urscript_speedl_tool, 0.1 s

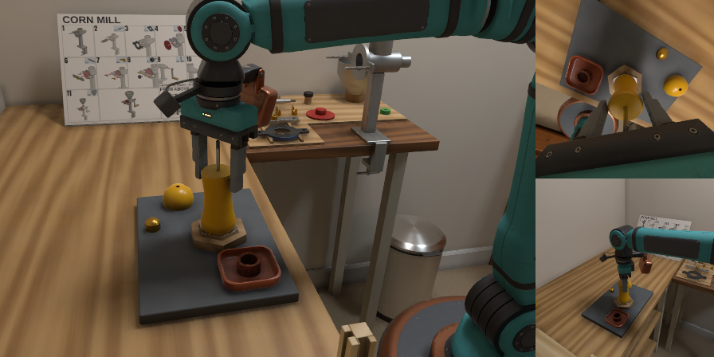R -62 324 639, 0 100 0, -82 0 57, 60. Camera 454, 2 45 89, 100 -4 0

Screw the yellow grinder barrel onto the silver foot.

speedl(in_tool([0.000, 0.000, 0.000, 0.00, 0.00, 0.00]), a=5)
rq_move(102)
